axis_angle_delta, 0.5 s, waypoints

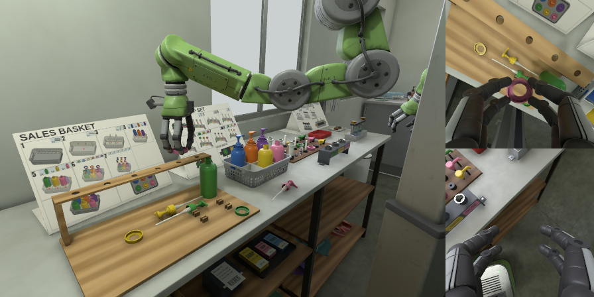R 435 -458 1021, 45 -12 -88, -26 -97 0, 64, tips 19 -40 146, 18 40 146, -18 40 146, -18 -40 146. L 247 559 1061, -1 0 -100, 87 -49 -1, 24, tips 19 20 146, 18 -21 146, -18 -23 147, -18 23 146. Base. Camera -435 588 1276, 93 -22 -31, -23 -97 0

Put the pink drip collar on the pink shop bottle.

right position: 0.0 0.0 0.0; gripper: 6.5; thumb: 0.0 0.0 0.0; index: 0.0 0.0 0.0; middle: 0.0 0.1 0.0; ring: 0.0 -0.1 0.0
left position: 11.7 -3.9 0.0; rotation: -0.06 -0.06 -1.00 6.2; gripper: 0.9; thumb: -0.1 -0.6 -0.2; index: 0.0 0.9 -0.3; middle: 0.0 1.1 -0.3; ring: 0.0 -1.2 -0.3
base: 0.0 0.0 0.0
